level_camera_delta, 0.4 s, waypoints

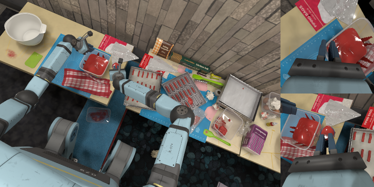R -2 1013 455, -12 63 77, 99 2 14, 10. L -177 1064 614, 57 79 24, 39 0 -92, 11. Camera 1164, 14 95 28, 99 -15 0

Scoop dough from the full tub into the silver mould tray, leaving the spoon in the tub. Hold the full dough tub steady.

R407498527485499498498 L500502500500500500498
